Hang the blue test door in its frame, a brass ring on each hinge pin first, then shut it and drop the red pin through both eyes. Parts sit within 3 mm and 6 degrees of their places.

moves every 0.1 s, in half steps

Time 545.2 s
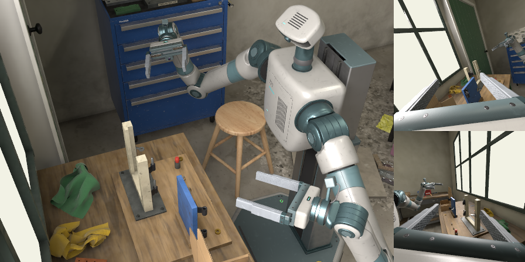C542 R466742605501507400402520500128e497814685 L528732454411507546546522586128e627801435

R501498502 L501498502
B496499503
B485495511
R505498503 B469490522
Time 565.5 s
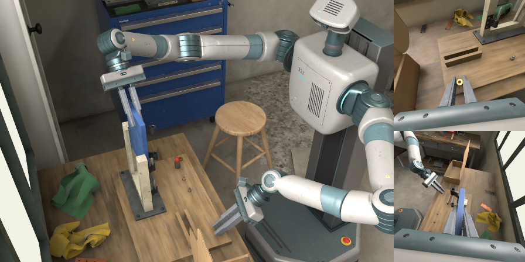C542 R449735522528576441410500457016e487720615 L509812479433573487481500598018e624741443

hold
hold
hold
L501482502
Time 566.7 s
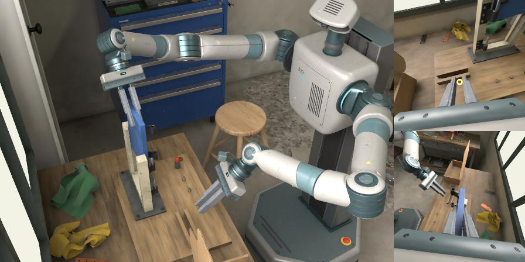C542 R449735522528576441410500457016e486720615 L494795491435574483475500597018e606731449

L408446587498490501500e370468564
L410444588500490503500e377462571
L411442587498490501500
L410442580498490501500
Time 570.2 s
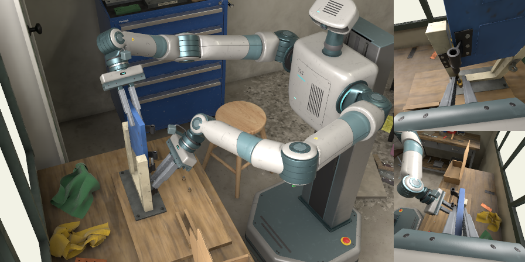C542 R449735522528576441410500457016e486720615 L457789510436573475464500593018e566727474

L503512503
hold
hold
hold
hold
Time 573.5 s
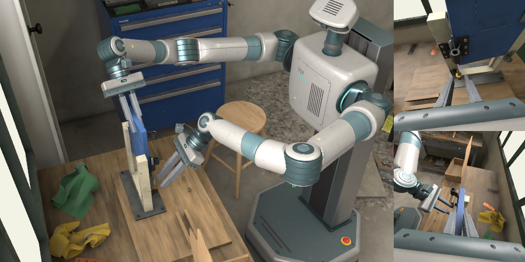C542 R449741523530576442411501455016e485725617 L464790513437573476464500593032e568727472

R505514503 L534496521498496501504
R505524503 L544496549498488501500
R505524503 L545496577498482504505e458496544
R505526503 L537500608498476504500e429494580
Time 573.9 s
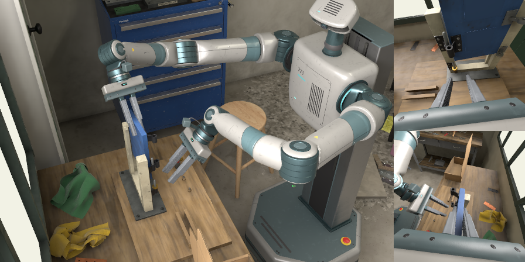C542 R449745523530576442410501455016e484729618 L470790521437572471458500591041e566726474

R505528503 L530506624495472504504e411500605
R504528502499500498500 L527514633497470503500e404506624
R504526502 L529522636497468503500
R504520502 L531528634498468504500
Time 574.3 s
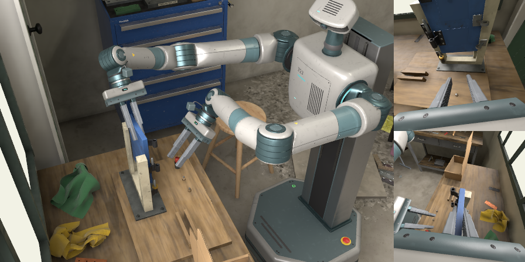C542 R449750523530575441410501455016e483733620 L474793542442571460444501583045e552726492

R506514500 L530534630497470505500
R506506500 L526542617497474505500
L519548597497476503500e449528622
R504498499499502498500 L511546565497482503500e465512598
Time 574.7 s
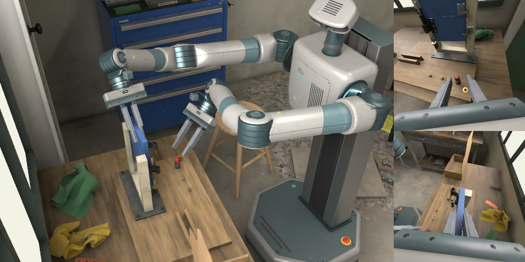C542 R449752523530575441410501455016e482735620 L477800560447569450432500573045e540732514

R503498497499506498500 L503540537498486501500e479506565
R499496496499508498500 L502528514e490508532
R498496494500512500500
R495496494500512500500 L502504499
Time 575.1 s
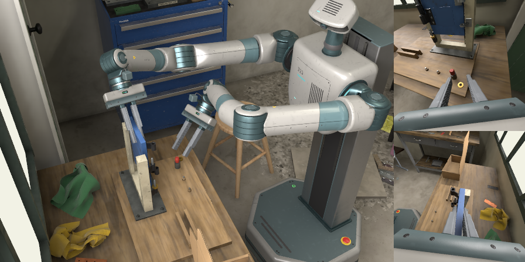C542 R448752522528575440408502460016e482735621 L477805564449568447428501570045e538733523

R496494495498514501500
R493496498498514501500
R494496500500516500500
R492496499500514500500
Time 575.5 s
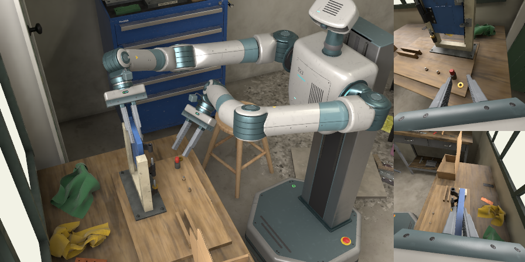C542 R446752522522575438405501468016e481737624 L477805564449568447428501570045e538733523

R496496498500512500500
R499496498500508500500
hold
R503494500
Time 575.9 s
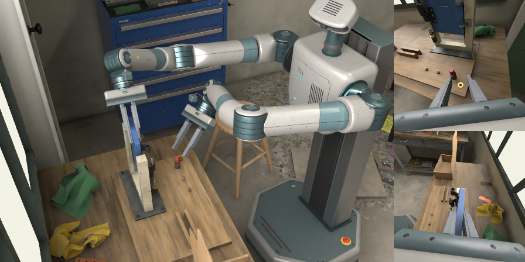C542 R445752521520575437404501472016e480737625 L477805564449568447428501570045e538733523

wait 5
R504494499 L504498499
hold
hold
hold
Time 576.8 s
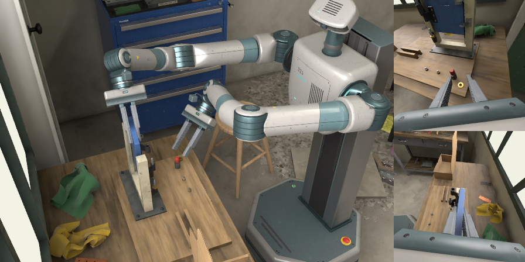C542 R445752521520575437404501472016e481737624 L477805563449568447428501570045e538733523

L503508497501500502496
L502518496501500502494
L502528496
L500530497
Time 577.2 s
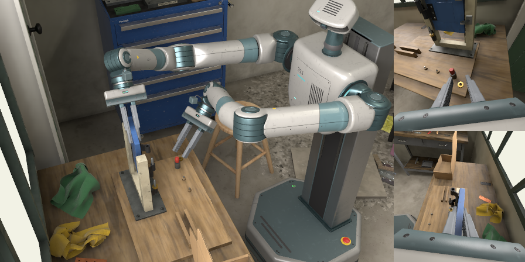C542 R445752521520575437404501472016e481737624 L477807563449568448428500570039e538734522

L502528499
L503524500
hold
hold
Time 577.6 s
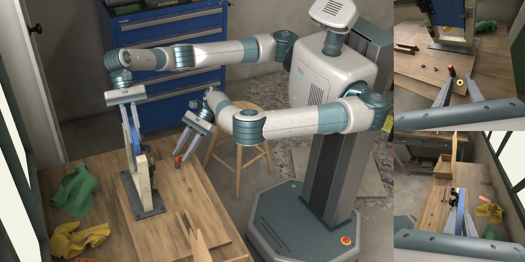C542 R445752521520575437404501472016e481737624 L477812563449568448428500570039e537737522

L503500500
L503498500500500500494
hold
hold
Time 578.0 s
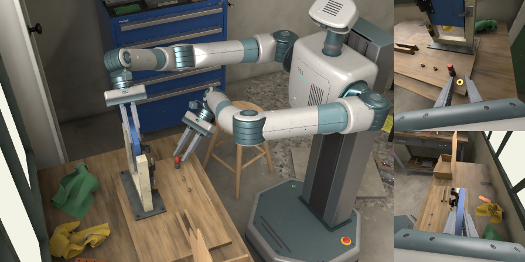C542 R445752521520575437404501472016e481737624 L477812563449568448428500570033e537738523

hold
L504498499500500500496
hold
L503498497500500500471
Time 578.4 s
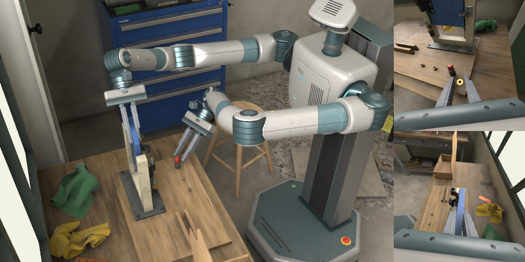C542 R445752521520575437404501472016e481737624 L477812563449568448428500570020e537738523

L502498499
hold
hold
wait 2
L503480500
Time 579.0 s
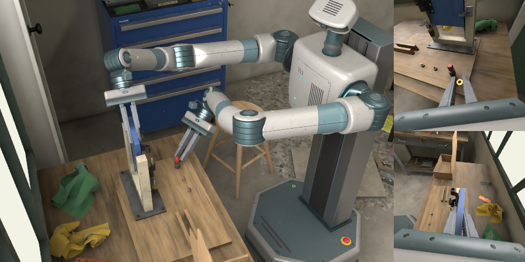C542 R445752521520575437404501472016e481737624 L477812563449568448428500570020e537738523

L504464499
L510446499498502501500
L517440496500506500500
L512434477500510500500
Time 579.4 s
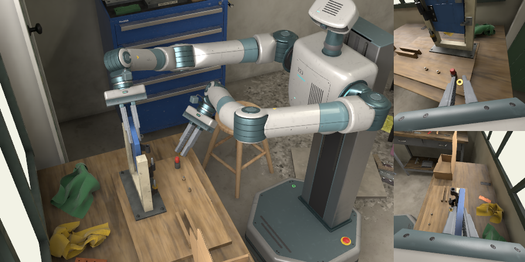C542 R445752521520575437404501472016e481737624 L478804563448568449430500571020e538734521

L502428451500514500500
L487420424500516500500e541438412
L477412406500520500500e553434396
L472406397500520500500e562434391
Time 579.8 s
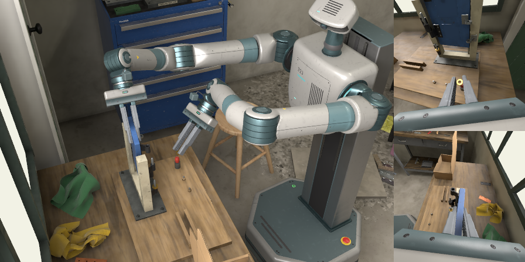C542 R445752521520575437404501472016e481737624 L476792551444568454437500578020e544724509

L471402396500522500500e569442390
L472400397500522500500e575450394
L475398397500524500500e580452400
L478398398500524503500e584456404
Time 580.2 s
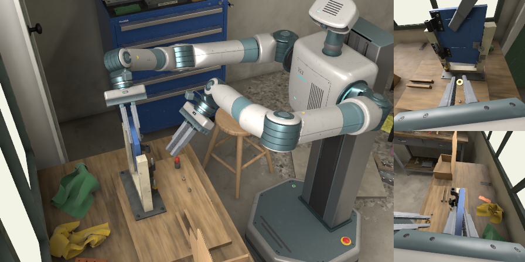C542 R445752521520575437404501472016e481737625 L471776534438569461447501585020e555714492

L482398399500524503500
L484398401500524503500
L483402406500522500500
L476418423500520500500
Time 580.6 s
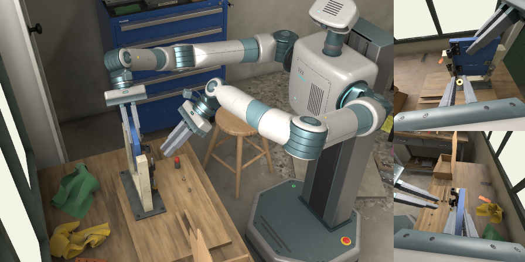C542 R446752521519575437404501472016e481737625 L468760518434568470459500591020e569708478

L469438442501516502500
L462462462500510503500
L461482476
L463494484498502501500e484506511
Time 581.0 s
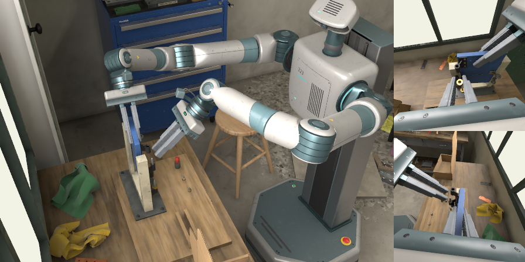C542 R446752521519575437404501472016e481737625 L461755511432568474464500593020e573707474

L468498488
L479498491
hold
hold
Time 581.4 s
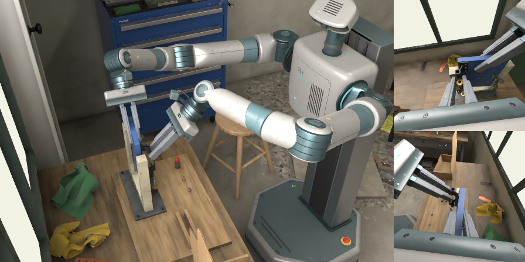C542 R446752521520575437404501472016e481737625 L458755510431568474464500593020e572708476

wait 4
L503496503
hold
hold
L503500503
L503504503
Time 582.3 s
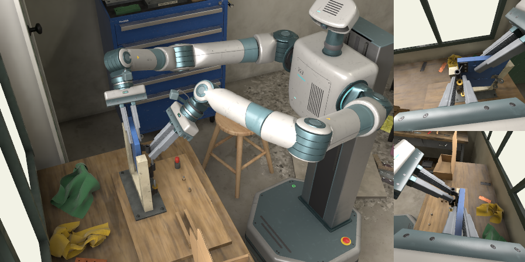C542 R446752521520575437404501472016e481737625 L457755510431568474464500593020e572708476

L501508504
L503510503
L503510503
L504512502
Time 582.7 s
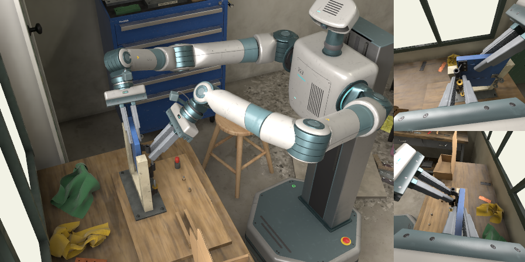C542 R446752521520575437404501472016e481737625 L457756511431568474464500593020e571709476

L503512500
L503512500
L503514503
L503514503
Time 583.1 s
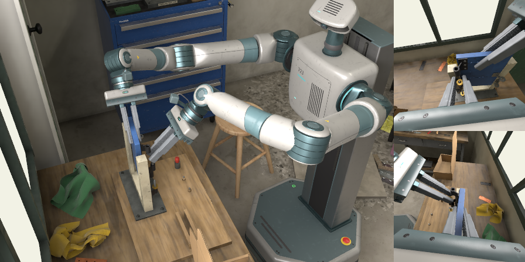C542 R446752521519575437404501472016e481737625 L457759510431568474464500593020e571710476

L503512503
L503512503
L503512503
L503512503
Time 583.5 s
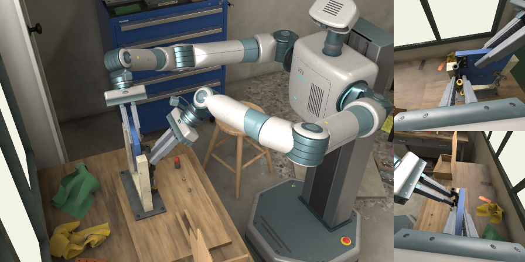C542 R446752521519575437404501472016e481737625 L457761510431568473464500593020e570711475

L503512503
L503512503
L503510503
hold
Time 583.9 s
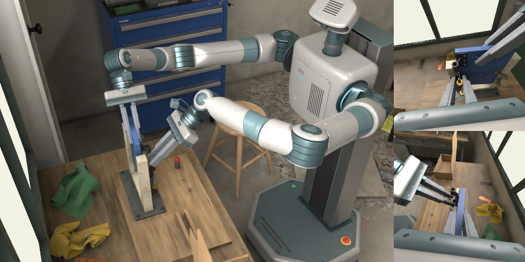C542 R446752521519575437404501472016e481737625 L457763510431568473464500593020e570713475

hold
hold
hold
L503498503502500499512
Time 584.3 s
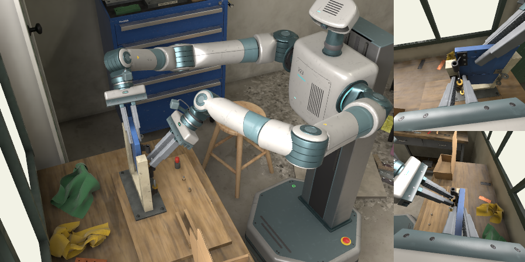C542 R446752521519575437404501472016e481737625 L457764510431568473464500593020e570713475

hold
hold
hold
L511496504
L525494508
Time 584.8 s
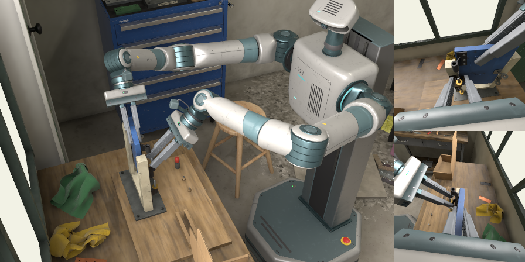C542 R446752521520575437404501472016e481737625 L458764511432568474464500593032e570713475

L546492511498500501506
L567490511e530486480
R507496502 L587488500500500500514
R510500502500496503500 L605484481
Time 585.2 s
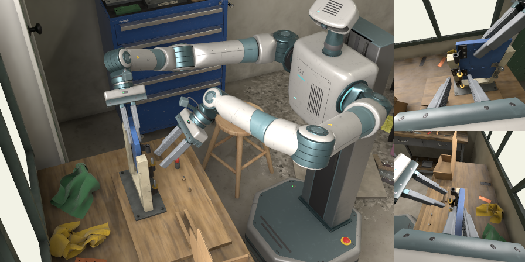C542 R445752521519575437404501472016e481737625 L466763512431568474464500593052e575711472

R513504502500494503500 L610484466502500499506
R514510504500492503500 L605486460
R511516504 L588488461e573496453
R507520505500496500500 L566490470
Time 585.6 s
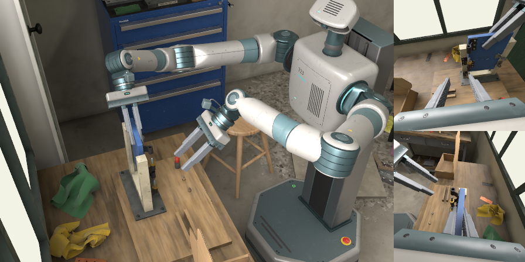C542 R447754521521575438405500469016e480739625 L483761506431568474464500593058e588710463

R504518505 L544492481
hold
L511498498499500498503
R503498503
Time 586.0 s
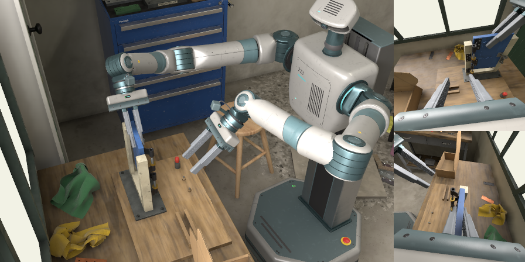C542 R447757521521575438405500468016e480740626 L488760504432568474464500593061e593709460

hold
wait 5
R501496504
hold
hold
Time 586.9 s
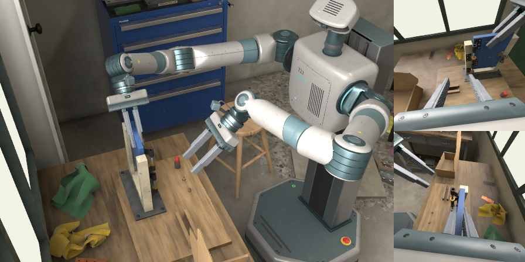C542 R447757521521575438405500468016e480740626 L488760504432568474464500593061e593709460

R501498504
R501502504
R501506504
R501508504
R503508503
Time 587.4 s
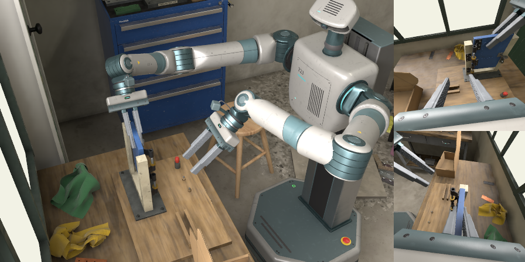C542 R447758522521575438405500468016e480741626 L488760504432568474464500593061e593709460

R503508503
R503510503
R503510503
R503512503
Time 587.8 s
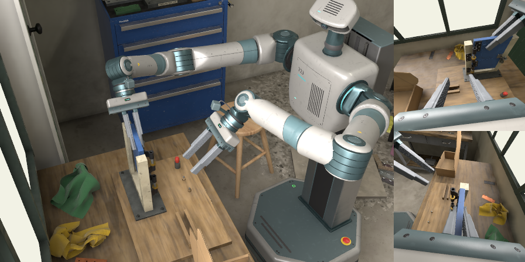C542 R447760522522575438405501468016e480743627 L488760503432568474464500593061e593709460

R503510503
R501510504
R500512503
R500508503
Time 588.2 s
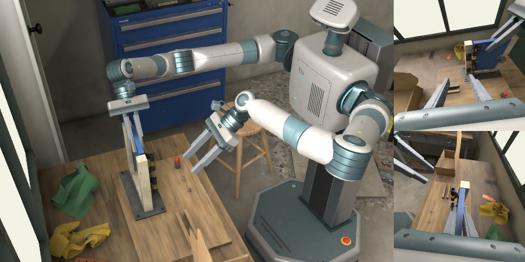C542 R447762522522575438405500467016e480744627 L488760503432568474464500593061e593709460

R500510503
R501510504
R501510504
R501508504
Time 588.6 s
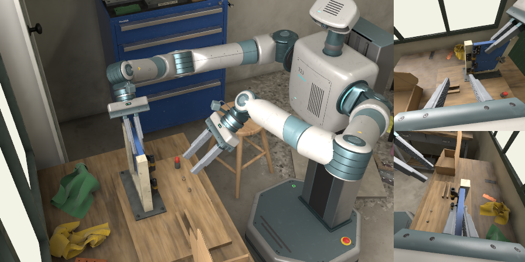C542 R447765522522575438405500467016e480746628 L488760503432568474464500593061e593709460

hold
hold
hold
R500496503501498502500
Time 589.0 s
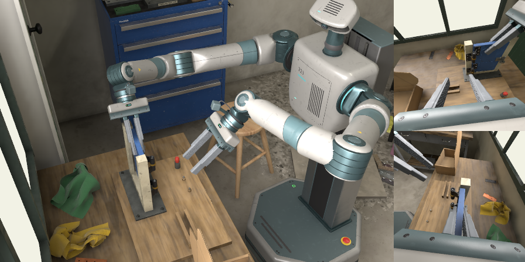C542 R447765522522575438405500467016e479746628 L488760503432568474464500593061e593709460

R498496501500496500500
hold
R498496501500496500500
hold
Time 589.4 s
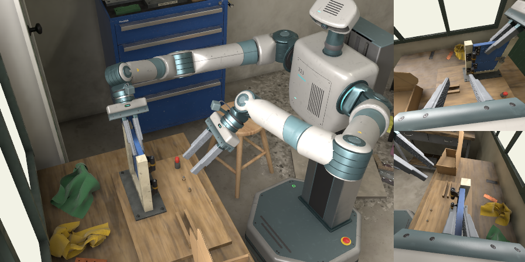C542 R447765521523575438406500465016e480746626 L488760503432568474464500593061e593709460

hold
hold
R500498503500500500524
hold
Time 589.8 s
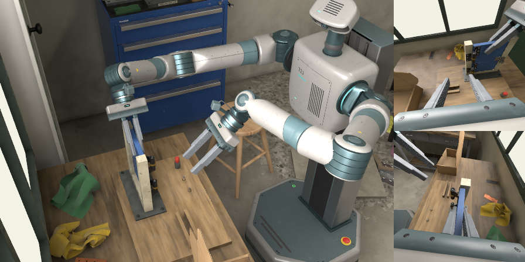C542 R447765521524575439407500464033e480745626 L488760503432568474464500593061e593709460

hold
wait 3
R504498502
R503496503
R499482514
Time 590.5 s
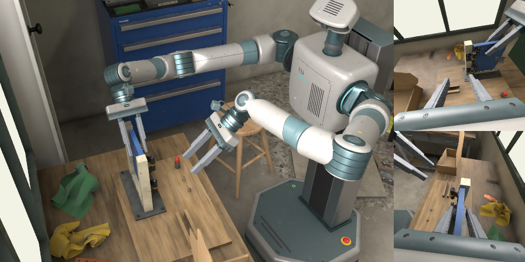C542 R447765521524575439407501464040e480745625 L488760504432568474464500593061e593709460

R492466528
R487444546
R484430556
R493426548498506501500
